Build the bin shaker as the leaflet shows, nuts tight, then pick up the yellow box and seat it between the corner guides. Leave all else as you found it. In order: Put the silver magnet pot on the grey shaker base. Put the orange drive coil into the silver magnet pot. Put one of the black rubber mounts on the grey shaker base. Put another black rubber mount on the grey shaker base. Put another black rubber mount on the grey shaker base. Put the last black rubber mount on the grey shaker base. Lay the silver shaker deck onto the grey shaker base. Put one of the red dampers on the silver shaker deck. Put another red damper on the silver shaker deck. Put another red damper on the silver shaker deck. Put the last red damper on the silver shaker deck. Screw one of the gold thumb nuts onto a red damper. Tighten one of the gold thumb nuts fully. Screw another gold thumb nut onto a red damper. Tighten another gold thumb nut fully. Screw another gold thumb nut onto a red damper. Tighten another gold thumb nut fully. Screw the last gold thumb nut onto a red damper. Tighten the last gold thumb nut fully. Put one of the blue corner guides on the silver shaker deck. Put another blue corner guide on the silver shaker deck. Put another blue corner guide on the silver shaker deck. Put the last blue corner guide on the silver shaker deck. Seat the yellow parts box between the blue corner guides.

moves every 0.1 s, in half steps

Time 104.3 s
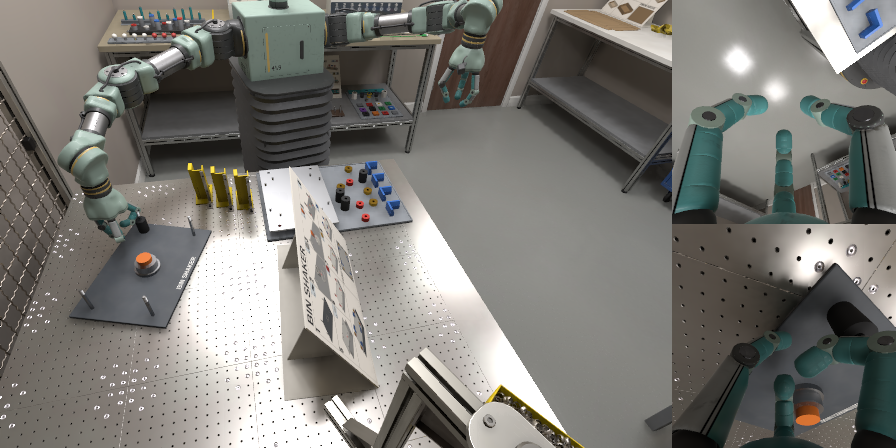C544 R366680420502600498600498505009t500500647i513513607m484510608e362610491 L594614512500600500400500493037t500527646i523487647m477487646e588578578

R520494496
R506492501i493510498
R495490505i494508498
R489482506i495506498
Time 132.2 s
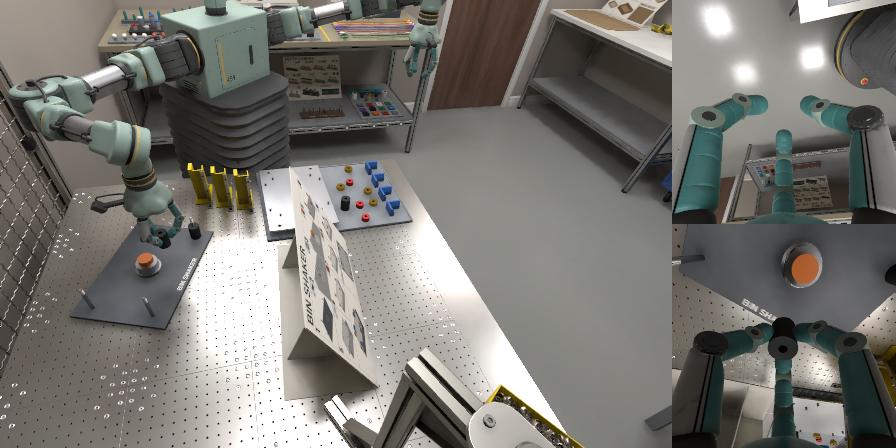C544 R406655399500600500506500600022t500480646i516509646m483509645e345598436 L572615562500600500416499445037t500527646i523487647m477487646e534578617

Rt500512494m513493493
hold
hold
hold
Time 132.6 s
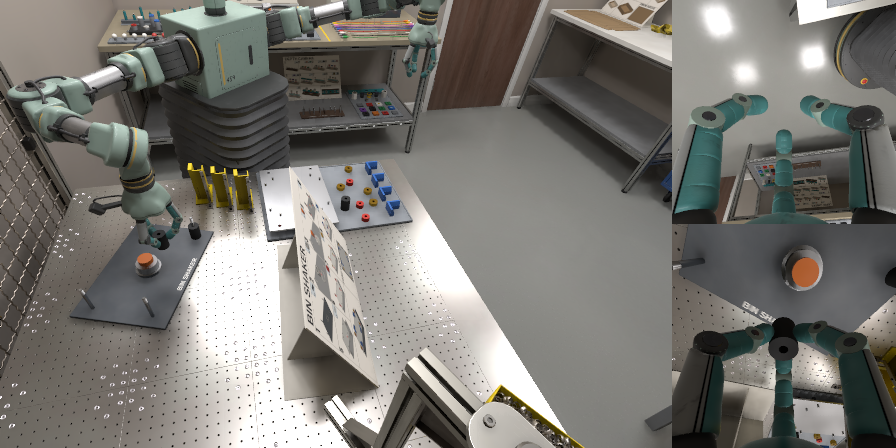C544 R405656398500600500506500600022t500481645i516509646m483509645e345598436 L571615561500600500416500445037t500527646i523487647m477487646e534578616

hold
R481496487
R461496469
R432496444
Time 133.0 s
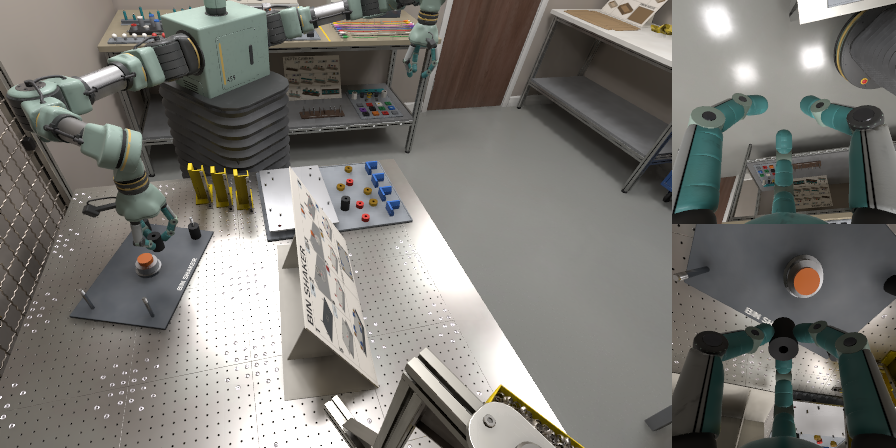C544 R402655396500600500506500600022t500481645i516509646m483509645e344598437 L572615561500600500416500445037t500527646i523487647m477487646e534578616

R413496427
R398496416
R393496411498498500500
R393496411
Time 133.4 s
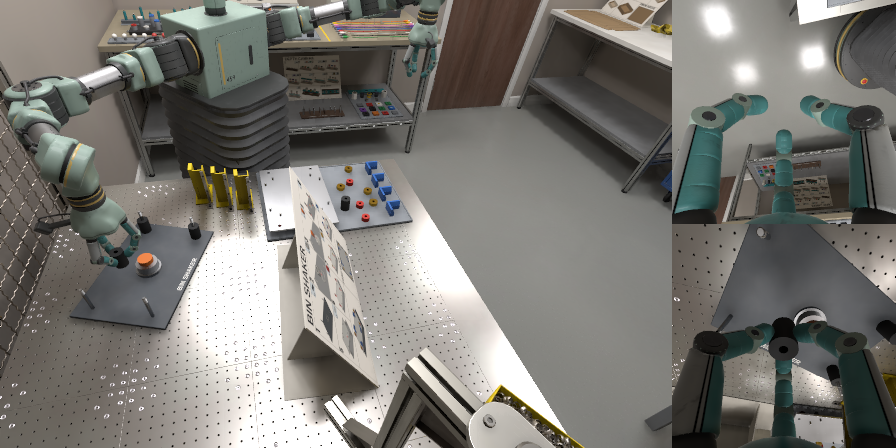C544 R385655382501600500506500600022t500481645i516509646m483509645e342599438 L572615561500600500416500445037t500527646i523487647m477487646e534578616

R398496414
R415496429
R435496449
R462494471
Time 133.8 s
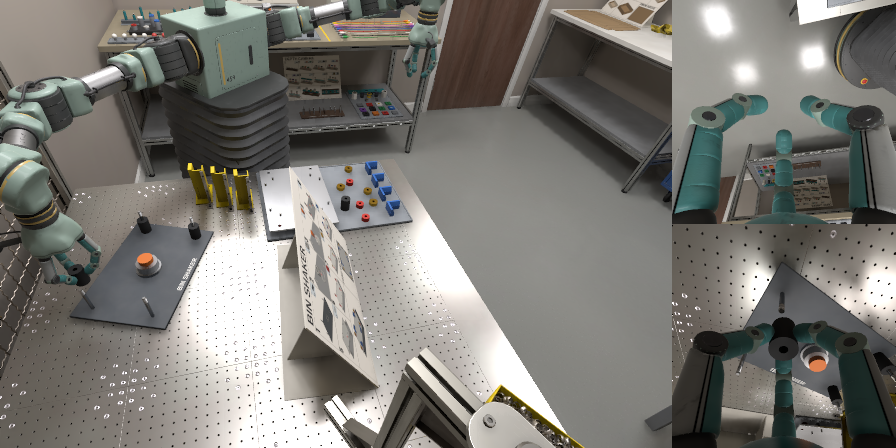C544 R371655370501600500505500600022t500481645i516509646m483509645e345598436 L572615561500600500416500445037t500527646i523487647m477487646e534578616

Ri488490493m514493494
hold
hold
hold
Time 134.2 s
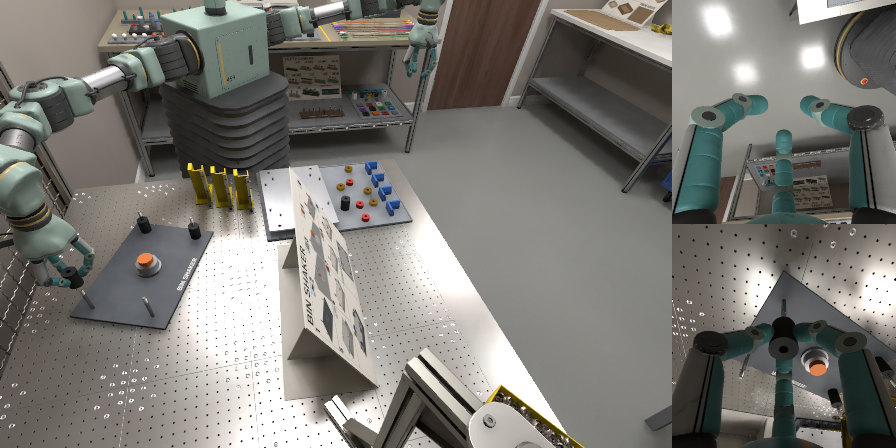C544 R370655369500600500505500600022t500481645i516509646m484510646e346598436 L572615561500600500416500445037t500527646i523487647m477487646e534578616

R500512502500500500500
R498526502
R498532502
R498530502
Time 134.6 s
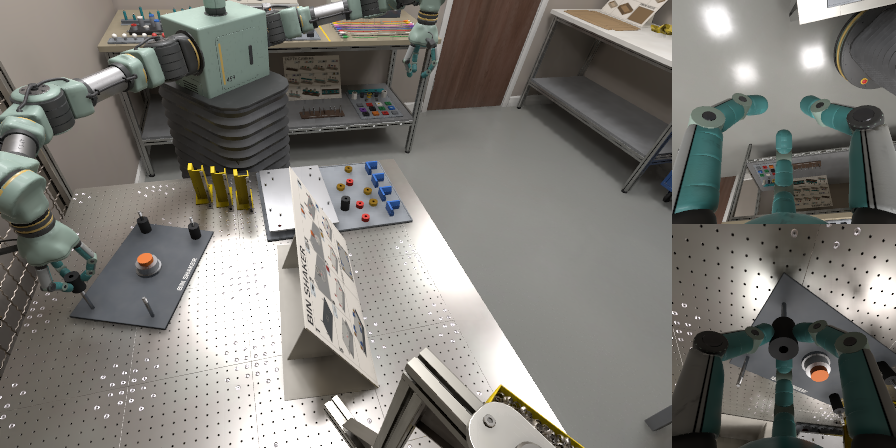C544 R370659369500600500505500600022t500481645i516509646m484510646e346599436 L572615561500600500416500445037t500527646i523487647m477487646e534578616

R498530502
R499536504500500500500
R499548504
R501556504t500511495i487492493m513492493
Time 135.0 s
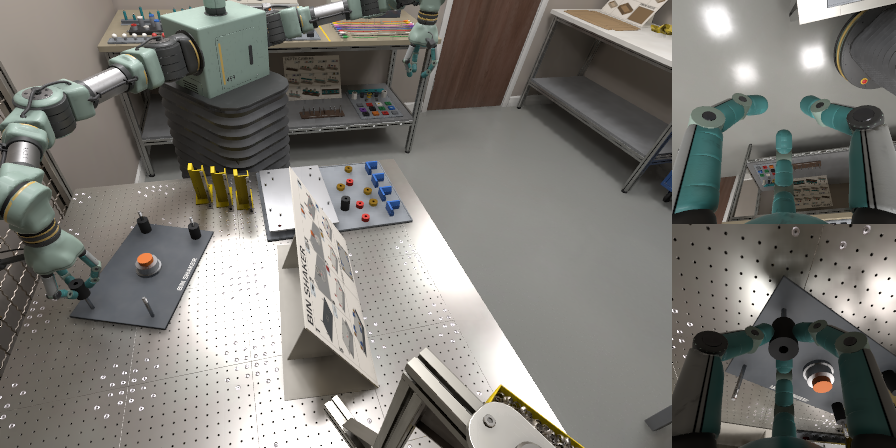C544 R370665369500600500505500600022t500481645i517509646m484509646e346601436 L572615561500600500416500445037t500527646i523487647m477487646e534578616

R499564504
R500560502
R500546502
R501530504
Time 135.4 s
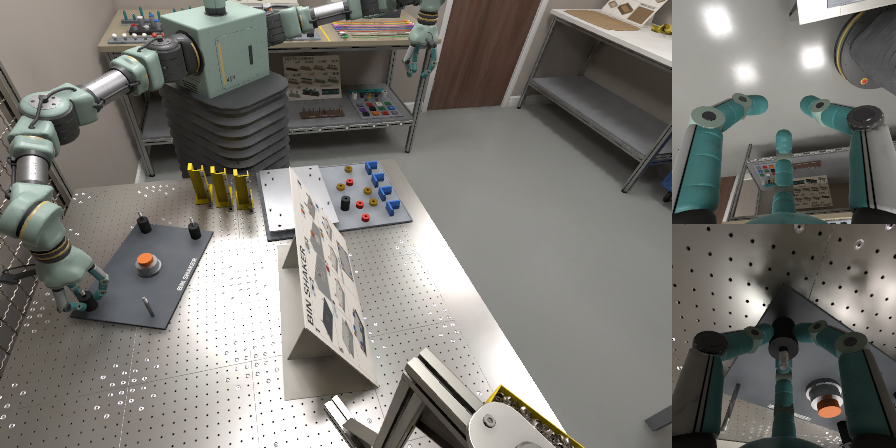C544 R370676369500600500505500600022t500481645i516509646m484509646e348604435 L572615561500600500416500445037t500527646i523487647m477487646e534578616

R499514504
R499504504
hold
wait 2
Rt500506498i493496497m507496497
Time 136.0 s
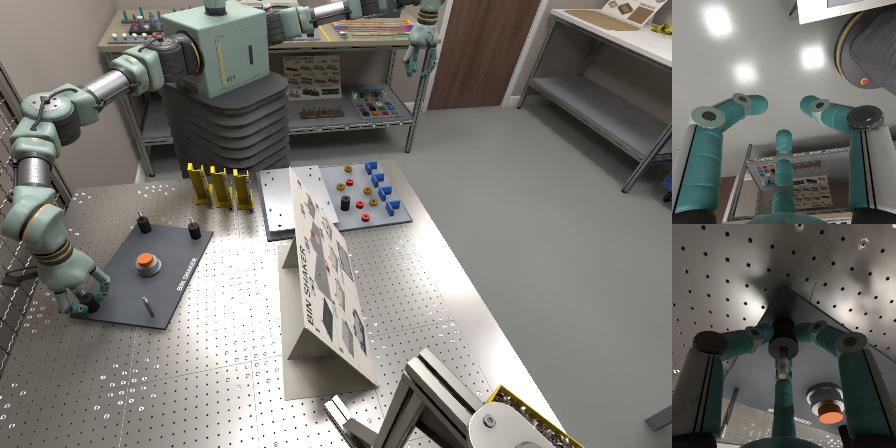C544 R370678369500600500505500600023t500480646i517509646m483509646e348604435 L572615561500600500416500445037t500527646i523487647m477487646e534578616

Rt500499500i499500500m501500500
Rt500499500i501501500m499501500
Rt500498500i502501500m498501500
Rt500497500i503501500m498501500
Rm498501500
Rt500499500
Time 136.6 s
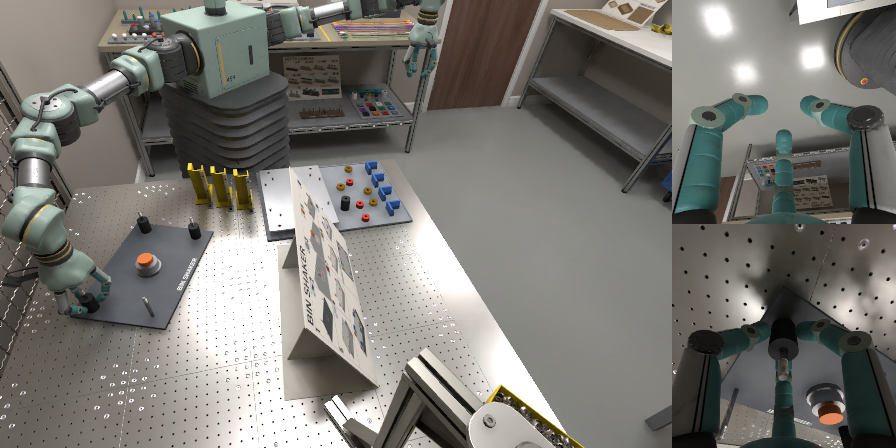C544 R370678369500600500505500600030t500476646i520511646m481511646e348604435 L572615561500600500416500445037t500527646i523487647m477487646e534578616

Ri502502500m497502500
R498482502t500499500i502502500
R498460502
R496430511t500498501
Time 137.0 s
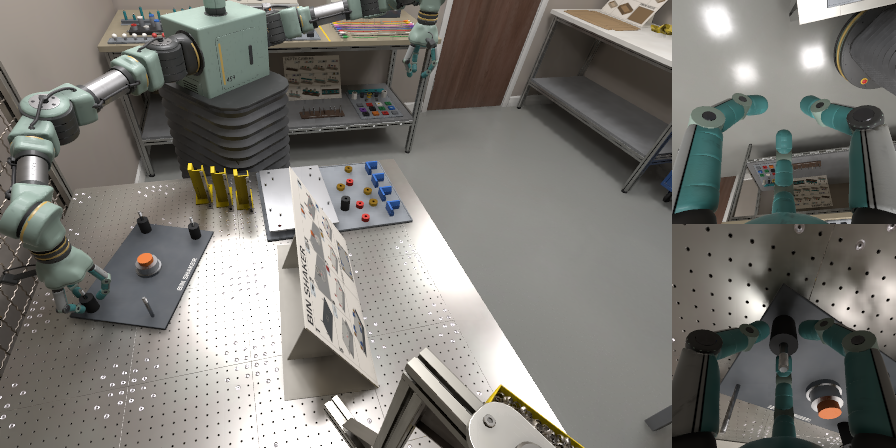C544 R370675369500600500505500600034t500475646i522512646m478513646e348604435 L572615561500600500416500445037t500527646i523487647m477487646e534578616

R493406528
R498400555t500498500i502501500m499501500
R512408585t500499500
R535422605
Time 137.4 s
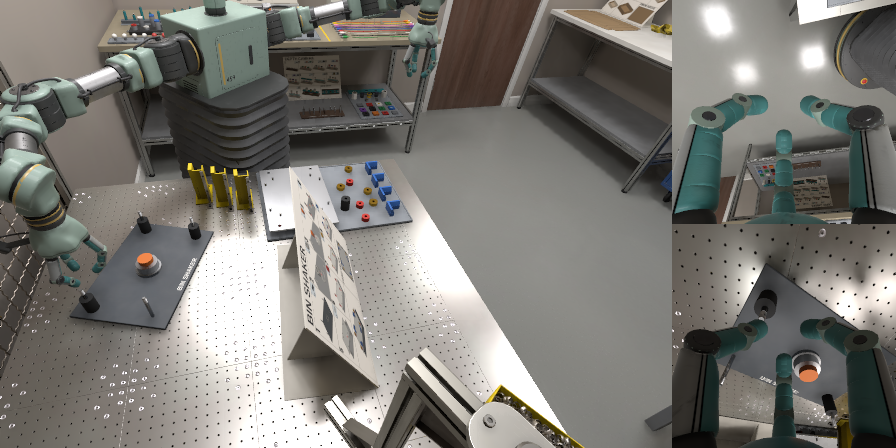C544 R370660378500600499505501600037t500473646i523513646m477513646e338601440 L572615561500600500416500445037t500527646i523487647m477487646e534578616

R557436613
R573446612
R584452610
R592458606
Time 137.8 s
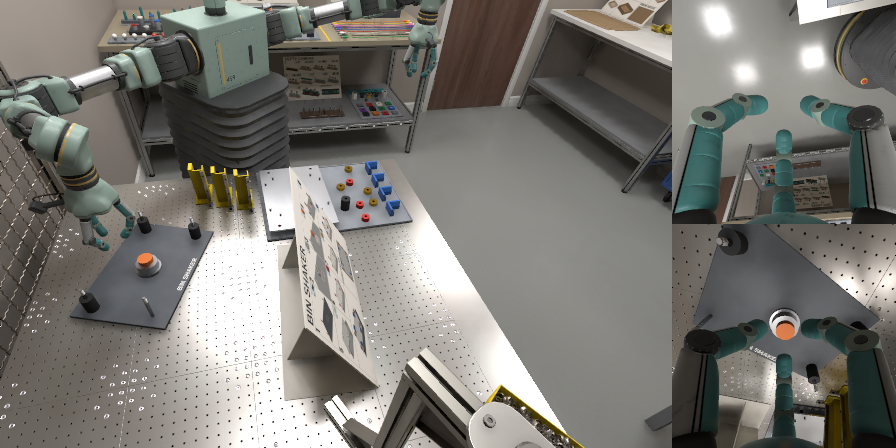C544 R383651396500600499505501600038t500473646i524514646m477513646e331602444 L572615561500600500416500445037t500527646i523487647m477487646e534578616

R597462603
R601466603
R605470600
R606472598e559474468 Le501500494
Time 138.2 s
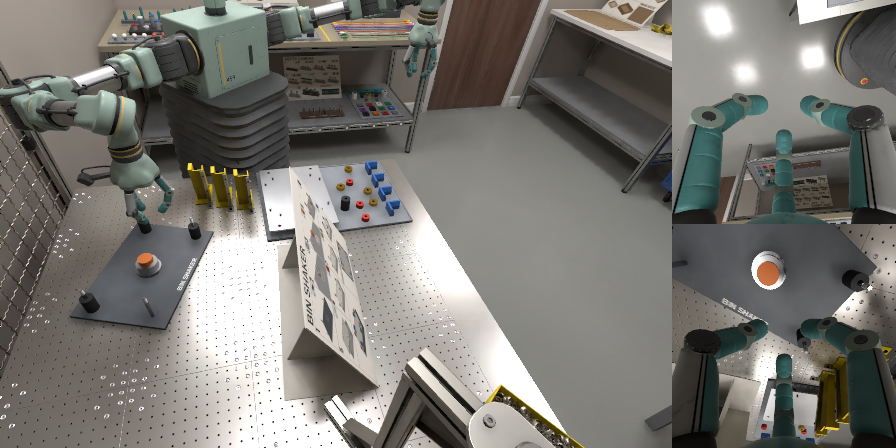C544 R397646410500600499505501600038t500473646i524514646m477513646e335600441 L572615561500600500416500445037t500527646i523487647m477487646e534578616

R608476595e571468466
R609476591
R609480591
R611482589
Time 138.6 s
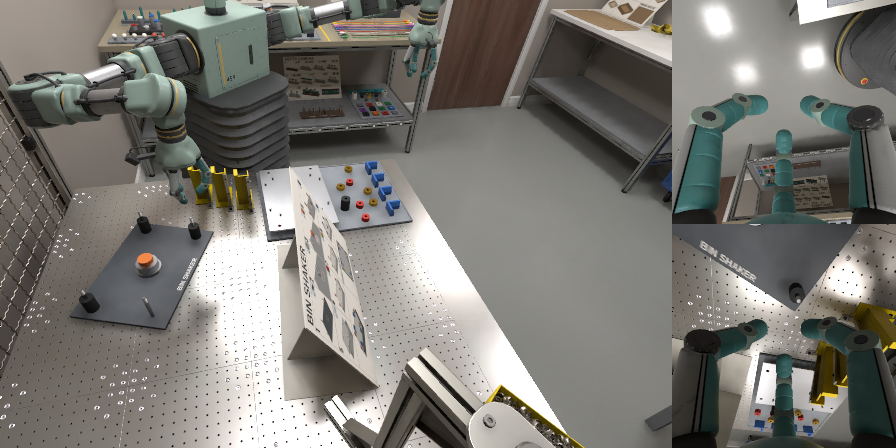C544 R419642426500600499505501600038t500473646i524514646m477513646e347595435 L572615561500600500416500445037t500527646i523487647m477487646e534578616

R613484588
R614486586
R616490585e628478479
R618492583e634478486
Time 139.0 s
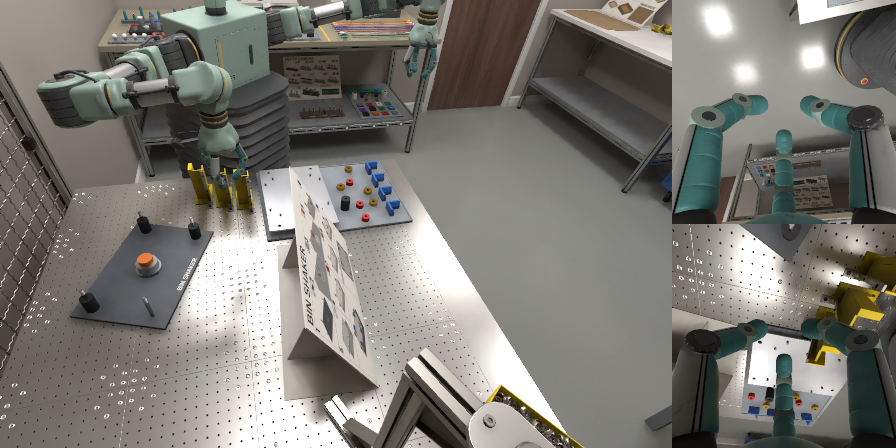C544 R436641438500600499505501600038t500473646i524514646m477513646e366591430 L572615561500600500416500445037t500527646i523487647m477487646e534578616

R620496581e637482494
R621498578
R621502576
R622506574
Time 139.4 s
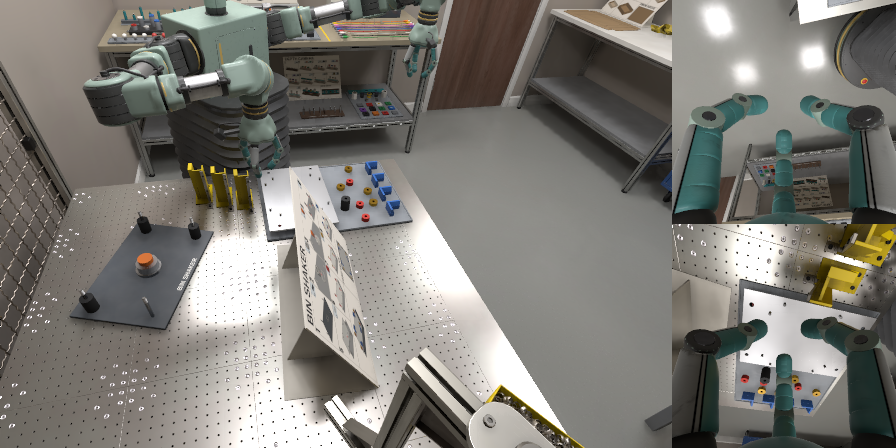C544 R456641451499600500505500600038t500473646i524514646m477513646e390588430 L572615561500600500416500445037t500527646i523487647m477487646e534578616

R622510570
R623516568
R624522564502500498500
R624530560
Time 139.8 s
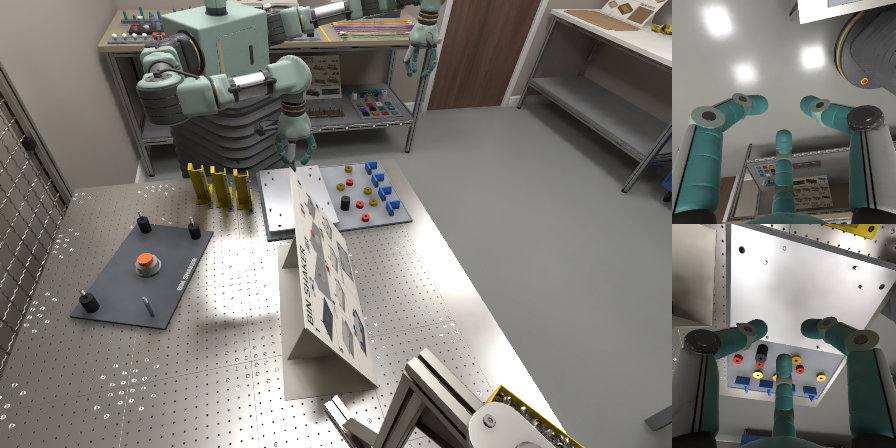C544 R480644463499600500505500600038t500473646i524514646m477513646e413589435 L572615561500600500416500445037t500527646i523487647m477487646e534578617

R624536553
R623548544
R621560534
R610576519
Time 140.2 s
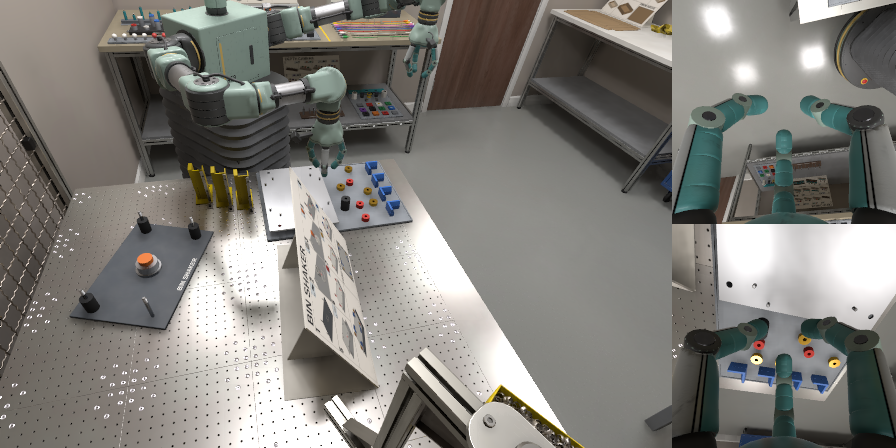C544 R501653470499600501505499600038t500473646i524514646m477513646e433593444 L572615561500600500416500445037t500527646i523487647m477487646e534578617

R598588503
R575588488
R551578480
R527554481
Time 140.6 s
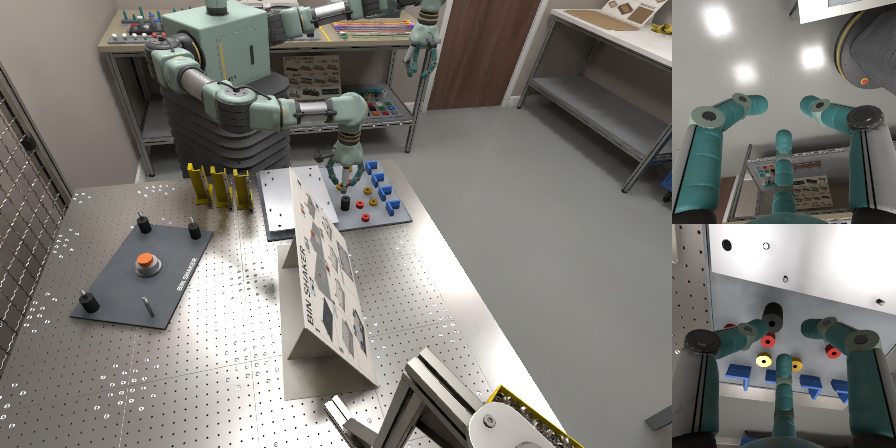C544 R513665469499600501505499600038t500473646i524514646m477513646e444602453 L572615561500600500416500445037t500527646i523487647m477487646e534578617

R510528488
hold
R498500498
hold
hold
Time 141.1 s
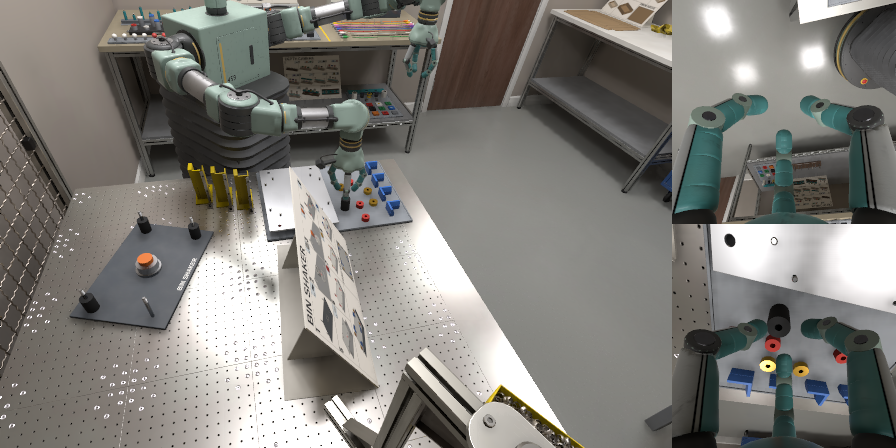C544 R515669467500600500505500600038t500473646i524514646m477513646e445604454 L572615561500600500416500445037t500527646i523487647m477487646e534578617

hold
hold
R496498499
R493498497
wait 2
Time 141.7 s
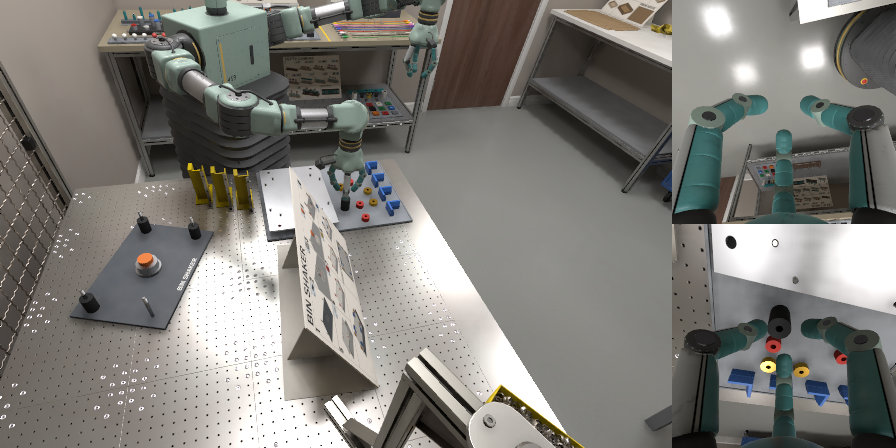C544 R515669467500600500505500600038t500473646i524514646m477513646e445605454 L572615561500600500416500445037t500527646i523487647m477487646e534578617

hold
R499518496
R500538492
R501550494
R499544496
